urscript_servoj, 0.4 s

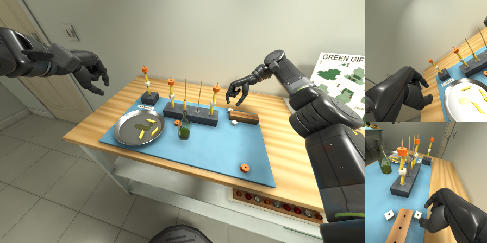R joints 100 35 -73 27 117 -98 -52, 614 -331 66, -31 21 -93, 55 84 0, 15, tips 15 25 124, 15 68 125, 7 44 74, -10 40 66, -21 39 60. L joints 149 54 -114 119 76 -56 57, 520 172 225, 34 -6 -94, -90 27 -34, 10, tips 15 -29 125, 15 -64 126, 6 -44 74, -10 -40 66, -22 -39 59. Torso joints 183. Base. Head -8 35. Camera 163 -13 408, 71 -11 -70, -14 -99 2
servoj([1.7464, 0.6163, -1.2656, 0.4702, 2.0398, -1.7112, -0.9143]) # right
rq_move(214) # right
set_thumb([0.015, 0.025, 0.124]) # right
set_index([0.015, 0.068, 0.125]) # right
set_middle([0.007, 0.044, 0.074]) # right
set_ring([-0.010, 0.040, 0.066]) # right
set_little([-0.021, 0.039, 0.060]) # right
servoj([2.6062, 0.9451, -1.9841, 2.0810, 1.3351, -0.9775, 0.9882]) # left
rq_move(228) # left
set_thumb([0.015, -0.029, 0.125]) # left
set_index([0.015, -0.064, 0.126]) # left
set_middle([0.006, -0.044, 0.074]) # left
set_ring([-0.010, -0.040, 0.066]) # left
set_little([-0.022, -0.039, 0.059]) # left
set_torso([0.183])
set_base([0.000, 0.000, 0.0000])
set_head([-0.1382, 0.6106])

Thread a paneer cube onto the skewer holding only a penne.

servoj([1.6407, 0.7165, -1.2352, 0.6909, 2.0482, -1.6084, -0.8453]) # right
set_thumb([0.015, -0.029, 0.124]) # left
set_ring([-0.010, -0.040, 0.065]) # left
set_little([-0.021, -0.039, 0.059]) # left
set_base([0.000, 0.000, -0.0002])
